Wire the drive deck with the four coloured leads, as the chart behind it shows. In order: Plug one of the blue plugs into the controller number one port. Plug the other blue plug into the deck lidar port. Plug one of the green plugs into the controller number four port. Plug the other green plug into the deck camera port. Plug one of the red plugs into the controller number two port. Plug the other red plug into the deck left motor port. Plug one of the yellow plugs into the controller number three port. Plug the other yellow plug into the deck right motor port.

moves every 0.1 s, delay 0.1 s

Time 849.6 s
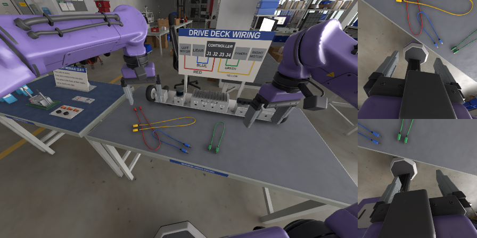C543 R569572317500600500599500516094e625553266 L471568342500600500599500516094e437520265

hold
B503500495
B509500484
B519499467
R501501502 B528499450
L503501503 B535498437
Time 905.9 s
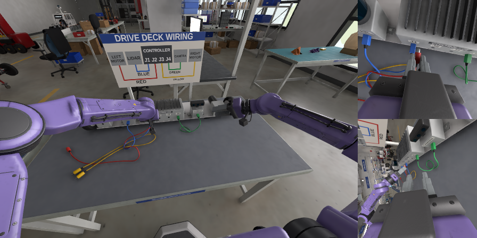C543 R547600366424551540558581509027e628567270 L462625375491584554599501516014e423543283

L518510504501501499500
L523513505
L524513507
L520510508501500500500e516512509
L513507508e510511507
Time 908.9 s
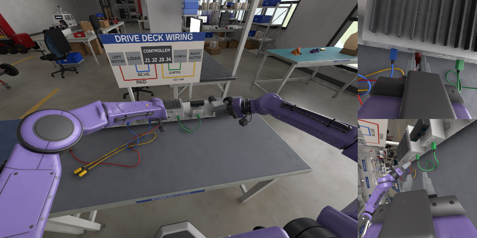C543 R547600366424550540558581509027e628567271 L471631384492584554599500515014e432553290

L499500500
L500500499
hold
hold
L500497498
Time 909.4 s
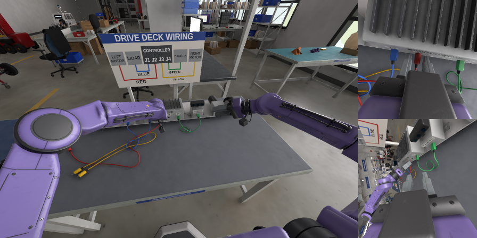C543 R547600366424550540558581509027e628567270 L471631383491583555599500515030e433552289

L501494496
L501485491
L502476485e491482490
L498469480500499500500
L491467478499498499500
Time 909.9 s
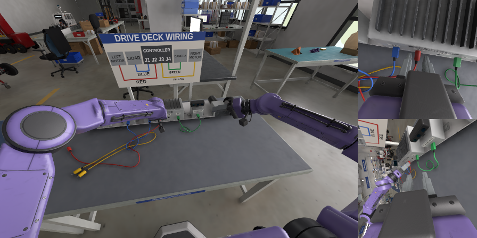C543 R547600366424550540558581509027e628567270 L472626380491583555599500515030e430546286

L475471477499496499500
L459478476498493499500e470476477
L444486474498490500500e464480475
L435491473497488500500e461484474
L430493473497487500500e460487472
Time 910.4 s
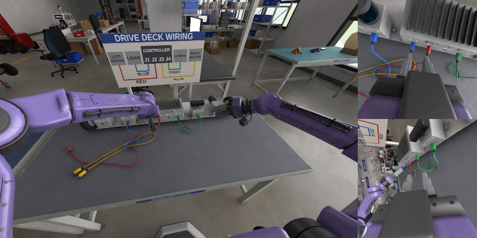C543 R547600366424550540558581509027e628567270 L458615370487584553597500523030e418536276

L429494473497487499500
L429494473497487499500
L429495472497487499500e464494467
L429495472497486499500e465498467
L429495472497486499500e465501467
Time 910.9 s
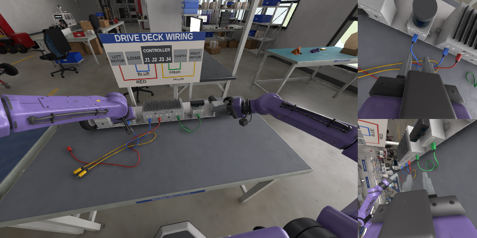C543 R547600366424550540558581509027e628567270 L428613358480586548591499540030e402532263

L429494472497486499500e467503466
L429494472497486499500e469505466
L429494472497487499500e472507466
L429494473497487499500e474509466
L431495473497487499500e476511468
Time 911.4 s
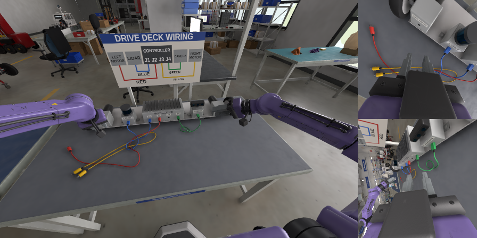C543 R547600366424550540558581509027e628567270 L399610347473588540582499557030e389534248

L434495474498488499500e478513470
L444496478498490500500e482512475
L457497483499493500500e488509482
L474498490
L487499495
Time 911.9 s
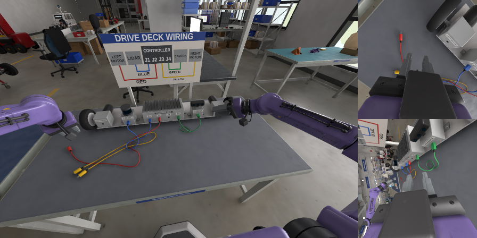C543 R547600366424550540558581509027e628567270 L376608337469589534573499568030e381539238

hold
hold
hold
L494506500499499500500
L487514500498498499500
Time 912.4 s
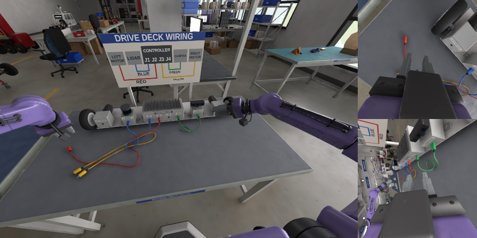C543 R547600366424551540558581509027e628567270 L373608337469589533572500569030e381539238

L475527500497496498500
L465538501497494497500e492519512
L458545501496494496500
L458546501497494496500
L465538500497495497500
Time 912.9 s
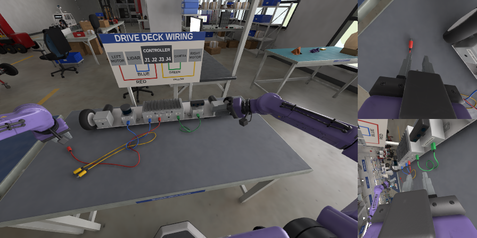C543 R547600366424551540558581509027e628567270 L359623337471592526567500574030e379546243

L475528500499496498500
L486514500
L494506500
hold
hold
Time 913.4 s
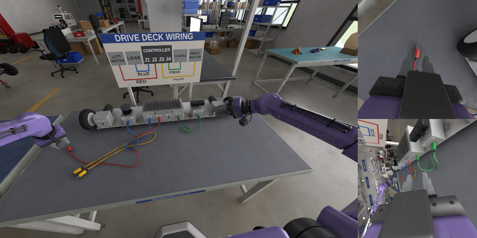C543 R547600366424551540558581509027e628567270 L353631337471593524564500577030e378550246

hold
L500505501
L499512501
L498523502e499509509
L498530502500499500500e500511511
L498531502e500512512
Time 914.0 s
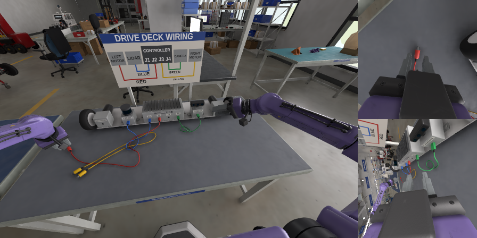C543 R547600366424551540558581509027e628567270 L352637338471593524564500577030e378552248

L499527501e501509511
L500519501e500507507
L500512500e500505505
L500507499e500502502
Le500501501
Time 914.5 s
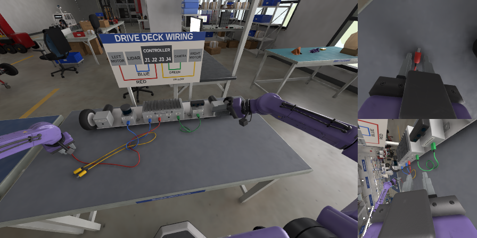C543 R547600366424551540558581509027e628567270 L352645338471593524564500577030e378555251

hold
hold
L500501500500500500470
hold
hold
hold
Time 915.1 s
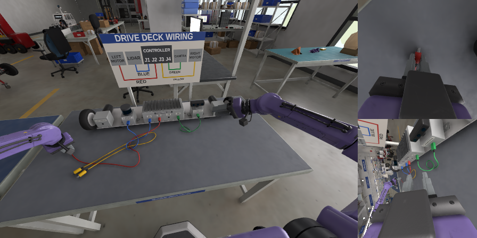C543 R547600366424550540558581509027e628567270 L352645338471593524564500577014e378555251

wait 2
L500496500
L501489501
L503476503499504500500
L507464507499508500500e499492490
L515459514499517500500
L523460522500524500500
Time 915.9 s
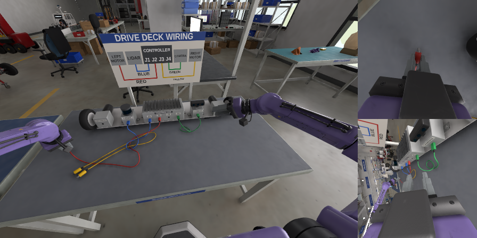C543 R547600366424551540558581509027e628567270 L353637339472593525568500573014e378552249

L532471532500531500500
L539482538500534500500
L543490541500535500500
L542492540501533499500
L535493533501526499500e508509521
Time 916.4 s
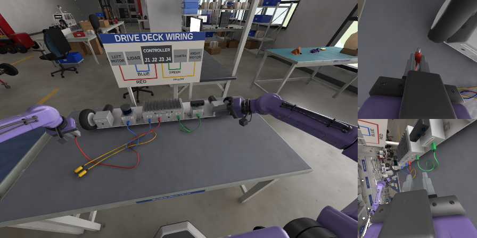C543 R547600366424551540558581509027e628567270 L368627353486593534593501536014e381553255

L526493524501518499500e506508516
L514495513501510500500
hold
hold
hold
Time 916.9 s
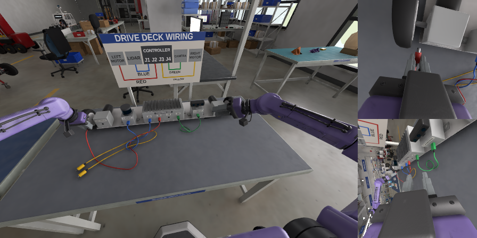C543 R547600366424551540558581509027e628567270 L376625361494593537599500515014e382555259

L505503501
L510506502
L519511505
L525514506501500500500
L526515508
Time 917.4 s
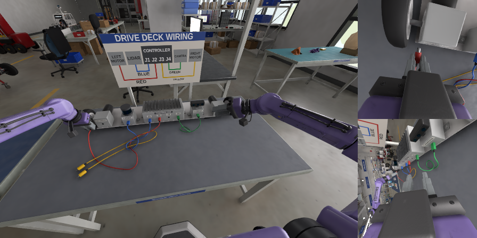C543 R547600366424551540558581509027e628567270 L381628362494593537599500515014e384554261

L523513509
L515509509501500500500
L508505507
L503502504
hold
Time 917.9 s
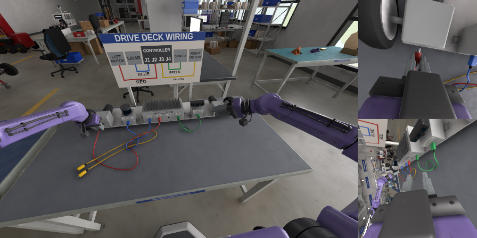C543 R547600366424551540558581509027e628567270 L388632366494592538599500515014e387554265

hold
L500500500
L500500502
L500500505
L500499506
L499499507
L499499507
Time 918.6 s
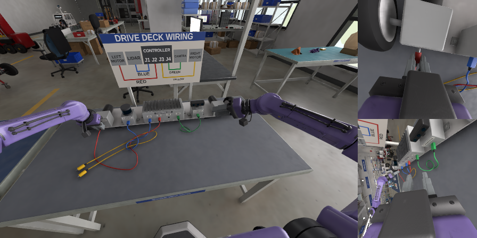C543 R547600366424551540558581509027e628567270 L388632367494592538599500515014e388555267

L499500508
L498500509
L498500509
L498500510
L498500511
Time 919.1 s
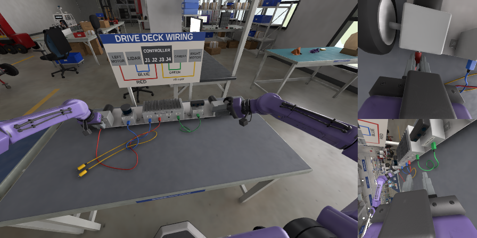C543 R547600366424550540558581509027e628567271 L387632370494593537599500515014e389556270

L498500511
hold
L500501502501500500500
hold
hold
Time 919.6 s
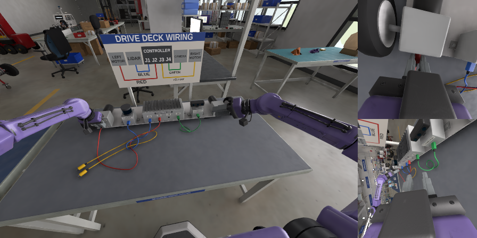C543 R547600366424550540558581509027e628567270 L387632370494593537599500515014e390556270

L500500502
hold
hold
L500500503503500500500
L500500503504500500516
hold
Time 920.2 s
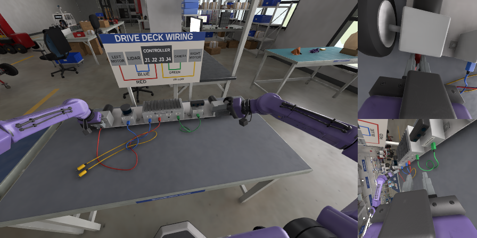C543 R547600366424550540558581509027e628567270 L387631370494592539599500515026e389556269

L500500502
R499500500
L499498499
L499495497
L500490495
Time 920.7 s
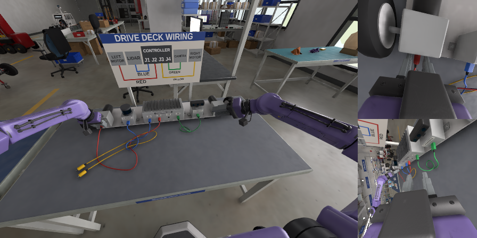C543 R547600366424551540558581509027e628567270 L387631370494591540599500515030e389556268

L501480491
L502470487
L503460480
R501500500 L505455473e489479470
R501500500 L506453465e487478462
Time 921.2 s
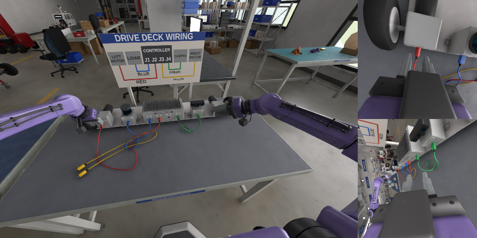C543 R547600366424551540558581509027e628567270 L388619364494591541599500515030e386549260

L507454461e486482459
L506463464e488487464
L505473472
L502486484
L501494493
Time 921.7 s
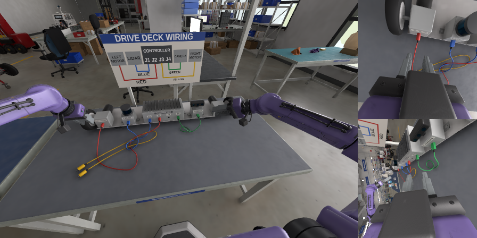C543 R547600366424550540558581509027e628567270 L390604351494591541599500515030e381544246

hold
hold
hold
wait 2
B500500503
B500500511
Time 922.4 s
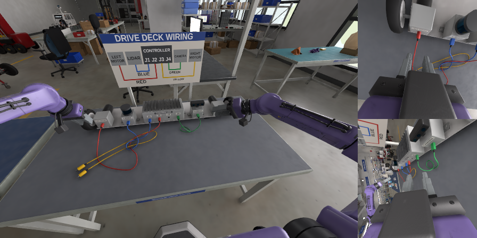C543 R547600366424551540558581509027e628567270 L390604350494591540599500515030e381543246

B500500524
L498500499 B500500538
R498499500 B500500551
R497499500 B500500561
L499500499 B500500569
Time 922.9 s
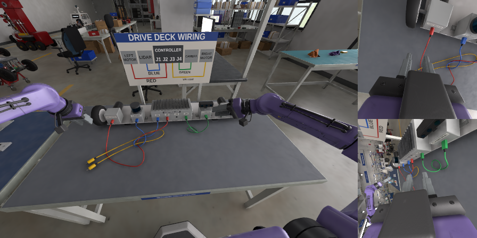C543 R547600366424550540558581509027e626567273 L390604350494591540599500515030e380543243

L499500499 B500500576
R499500500 L499500499500499500500 B500500581
B500500584
L499500499 B500500584
B500500583
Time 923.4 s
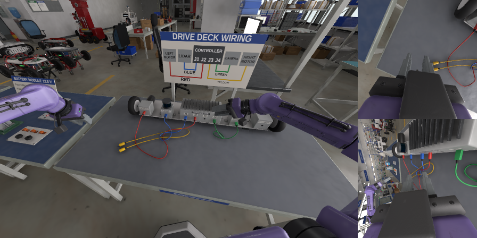C543 R546600366424551540558581509027e626566274 L390604350494591540599500516030e380543242

B499500579
B499500573
L501499500 B500500564
B500500554
R502500500 B500500542
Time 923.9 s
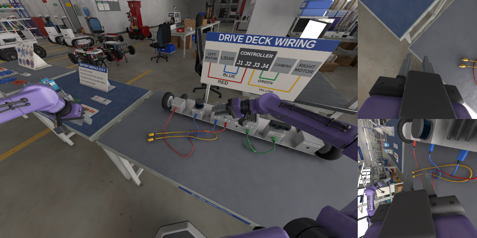C543 R546600366424551540558581509027e627566273 L390604350494591540599499516030e381543244

L501500501 B500500530
L502499500 B500500517
R502500499 L502500501500501500500
L502500501
hold
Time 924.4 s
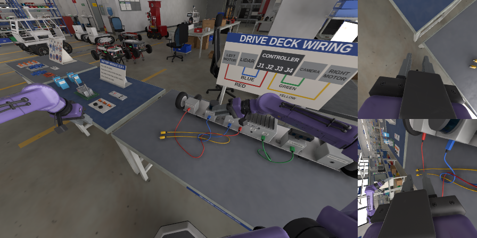C543 R547600366424551540558581509027e628567270 L390604350494591540599499515030e381543246

hold
hold
hold
R492503499501496498500
R483507498501491495500
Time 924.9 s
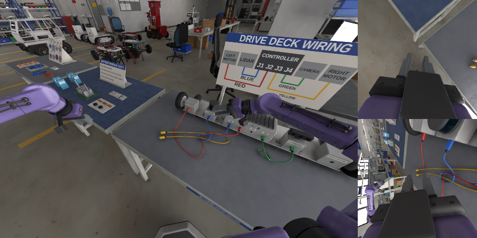C543 R547600366424551540558581510027e628567270 L390604350494591540599499515030e381543246

R468514496503482490500
R457519494505475485503
R450523493508469482500
R449523493510467482500
R450523493512466483500
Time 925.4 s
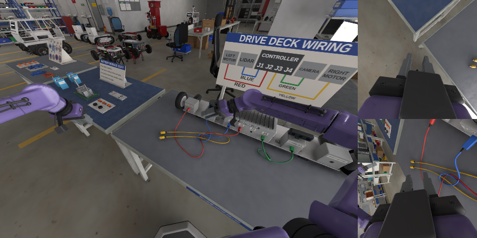C543 R530608364425564517565566538030e616557285 L390604350494591540599499515030e381543246

R451522493514465484500
R452522494516465485500
R452521495517465487500e455500534
R452521496518465489500e456504530
R452521496519465491500e457508527
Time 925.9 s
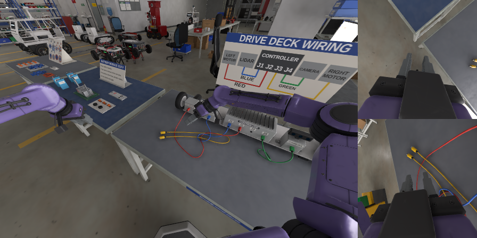C543 R509617361437578497545540580030e597556301 L390604350494591540599499515030e381543246

R451521497521466493500e457509524
R450521497521466495500e458512521
R449521497521467497500
R449520497519469499500
R457517498516476501500
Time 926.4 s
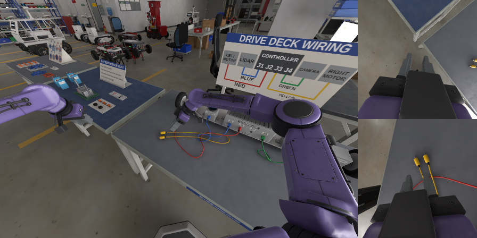C543 R488627360446584491501511599030e579561310 L390604350494591540599499515030e381543246

R467513499512483501500
R482507500507491501500
hold
R499500501
hold
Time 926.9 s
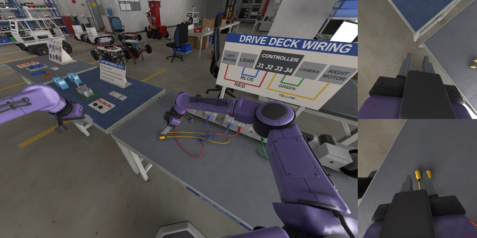C543 R479630360446584492485500599030e571564312 L390604350494591540599499515030e381543246

hold
R499506500500500501500
R498513499500499501500
R496523498500498501500
R495529498500497500500
R496531498500497500500
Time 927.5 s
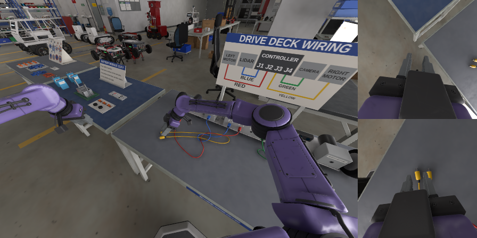C543 R478636359446584490483500599030e570568313 L390604350494591540599499515030e381543246

R497527499
R499520500
R500513500
R500507499
hold
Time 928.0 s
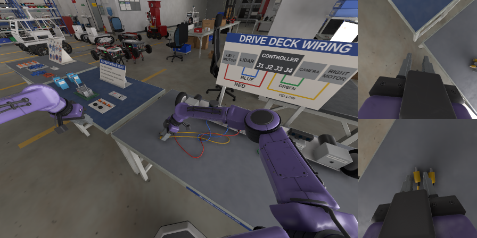C543 R477645359446583490481500598030e568572314 L390604350494591540599499515030e381543246

hold
R500501500
R500501500500500500470
hold
hold
hold
